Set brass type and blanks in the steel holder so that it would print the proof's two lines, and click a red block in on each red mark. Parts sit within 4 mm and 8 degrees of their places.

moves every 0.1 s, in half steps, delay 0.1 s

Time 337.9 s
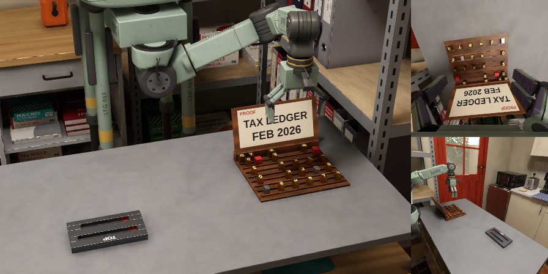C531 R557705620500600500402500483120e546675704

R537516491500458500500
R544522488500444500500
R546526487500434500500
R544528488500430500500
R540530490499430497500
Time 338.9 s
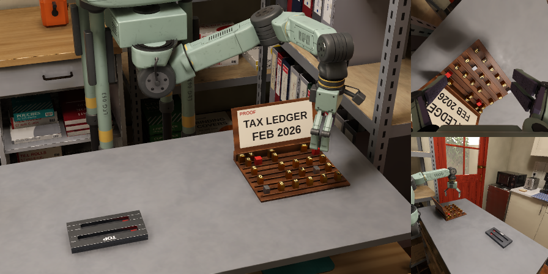C531 R578718615500600500470500405120e547675697

R533540491500436500460
R529540493501442498460
R521538496501456498460
R511534497498470499460
R505526498498486499460
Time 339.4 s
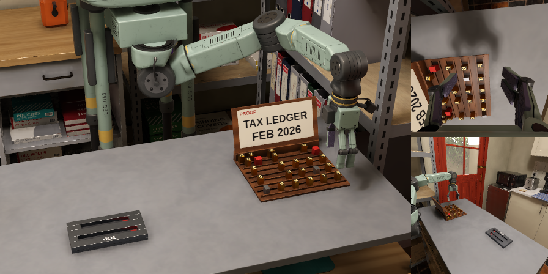C531 R585728613500600501522501402089e548677694

R501522498500496500460
R498512499500500500460
R500504500500500500466
hold
hold
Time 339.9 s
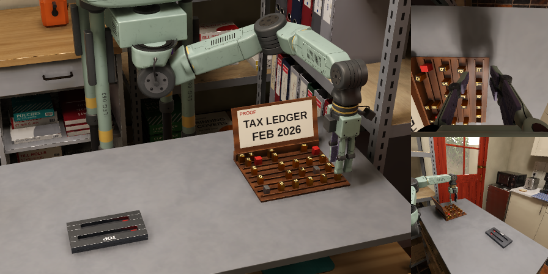C531 R586733612500600500531500405043e549679694

hold
hold
hold
R500502500
R499506502
R499510502
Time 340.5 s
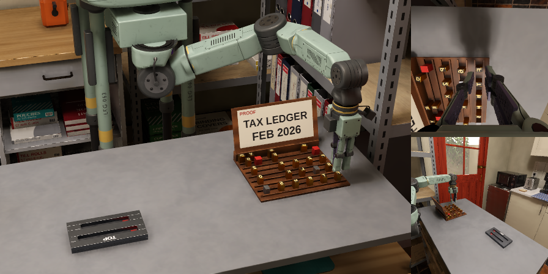C531 R586733612500600500531500405023e549679694

R500512500
R500512500
R500510500500502500500
R500510500
R500512500
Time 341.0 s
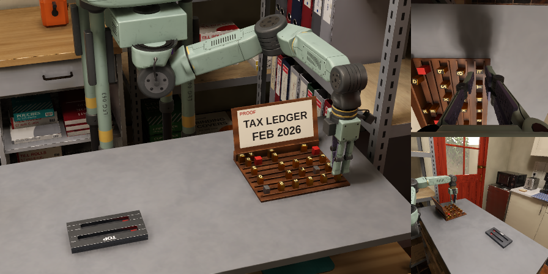C531 R586736612500600500530500405023e549680695

R500512500
R500510500
R500510500
R500510500
R500510500
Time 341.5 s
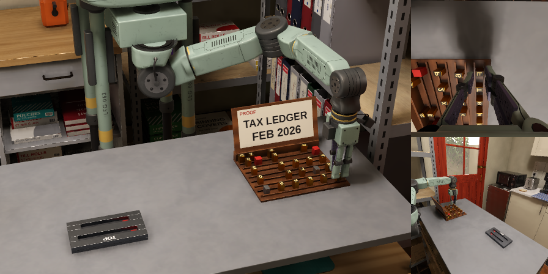C531 R586739612500600500530500405023e549682695

R500506500
R500504500
hold
R500500500500500500491
hold
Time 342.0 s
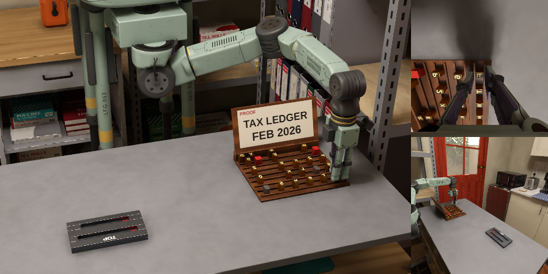C531 R586741612500600500530500405023e550682695

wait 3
R500500500500500500497
hold
hold
R500482500500500500493
R500460500
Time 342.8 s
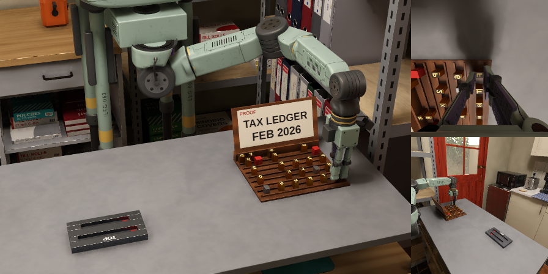C531 R586740612500600500530500405016e550682695

R492440498500508500500
R481434494500516500504
R454436484500528500500
R427444475500538500500
R407456469500546500500
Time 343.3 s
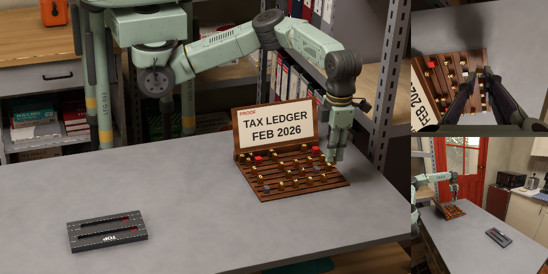C531 R579725610500600500515500401016e547676694

R405470470500550500500
R401478468500552500500
R403484469502552501500e500500479
R406488468501554503500
R409492470501554503500
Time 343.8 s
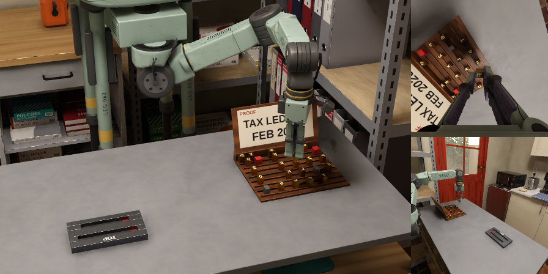C531 R554718602501600500469500405016e545672691

R411494471499552502500
R414494470500552500500
R415496471500552500500
R419498473500552500500
R417500472499552502500
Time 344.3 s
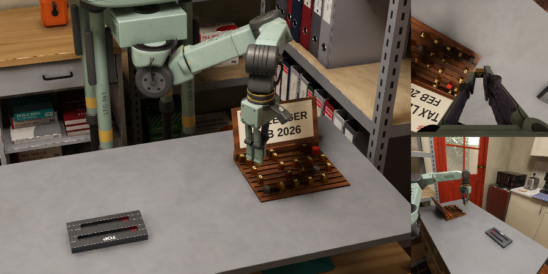C531 R530716594501600500428500431016e545672683

R419500473501552503500
R419500473502552501500
R421502474500552500500
R419502473499552502500
R419504473499552502500
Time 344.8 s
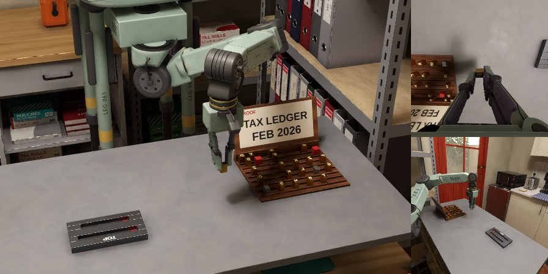C531 R511716587500600501405501468016e542673670

R419504473500552500500
R419504473500552500500
R419506473499552502500
R419508473499552502500
R417508472500552500500
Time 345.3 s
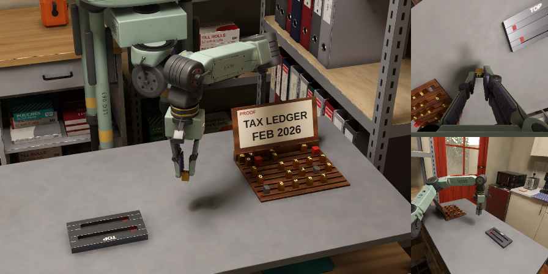C531 R487718579500600500402500521016e537675654

R415508471500552500500
R414510470499552502500
R411510471497552501500
R409512470498552499500
R403516469500552500500
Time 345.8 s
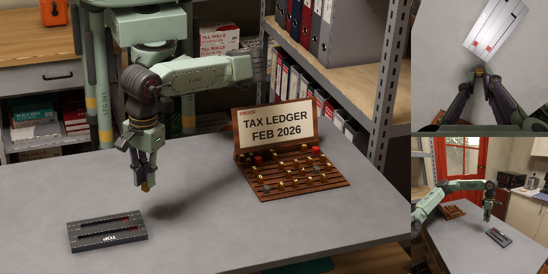C531 R464720572500600500424500565016e526678637

R402520466499550502500
R399522467499550502500
R407524469499544502500
R421526474499536502500
R442528481497528501500
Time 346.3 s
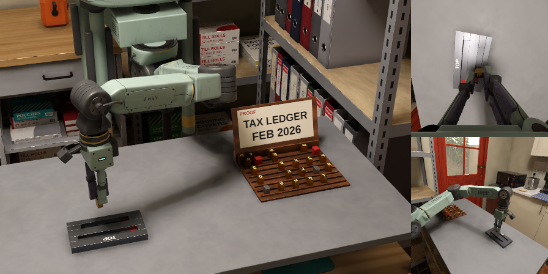C531 R438726563500600501459499591016e508682620

R459526487498520499500
R479524493500510500500
R492520498499504502500
R500510500499502502500
hold
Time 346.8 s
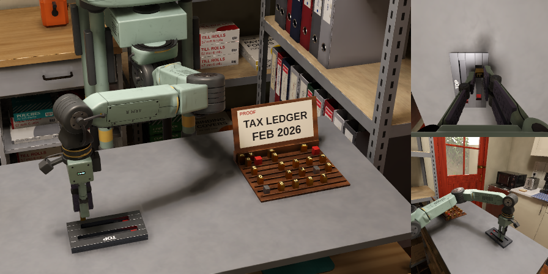C531 R430732561500600500471500596016e501686615

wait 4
R500500500
hold
hold
R500502500498500499500
R499504497497498498500
R499508497495498497500
R498510499494500499500
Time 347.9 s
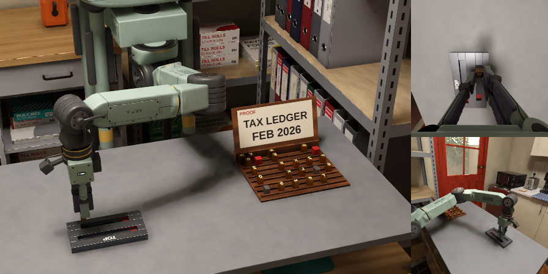C531 R431733560501600499471501596016e501686615

R499510502494500499500
R501510503494500499500
R499510502
R500512500
R500512500
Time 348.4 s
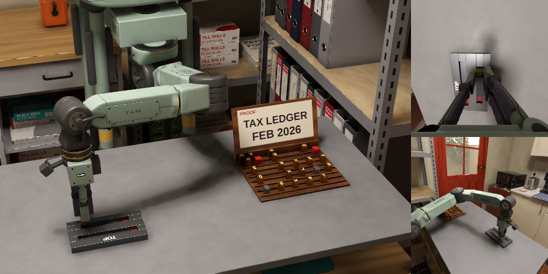C531 R430736561502600494471507595016e503686616

R502510501
R500510500502500501500
R501510498506500501500
R500510496510500503500
R499508497510500503500
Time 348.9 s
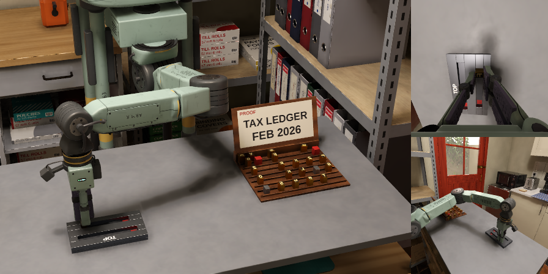C531 R431739560501600496471505596016e503688615

R499504497
R498502499
hold
hold
R500500500500500500510
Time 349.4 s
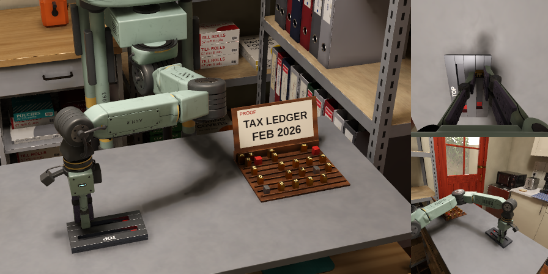C531 R430740560500600500471500596016e502690615

R500500500500500500507
hold
hold
hold
hold
R502482501500498500500
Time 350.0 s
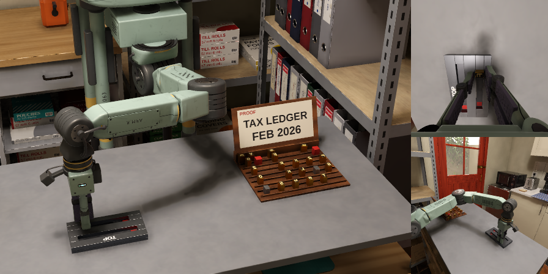C531 R430740560500600500471500596023e502690615

R507466504500494500500
R526458515500482500500
R550464525500468500500
R574468536500454500500e564484542
R585474545502446501500
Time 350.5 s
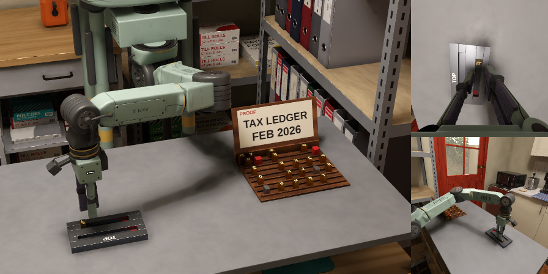C531 R434733562500600500462500592023e506685618

R594478550502436501500
R597482552503432499500
R595486551501430498500
R592490549501430498500
R588492547502428501500
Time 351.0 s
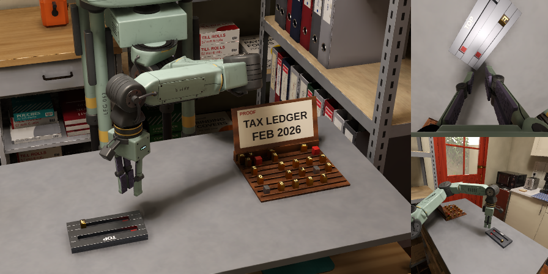C531 R457727574500600500420500560023e526680636

R587492546502428501500
R583494544503432499500
R583494544501430498500
R581496543500430500500
R581498543500430500500e533506573
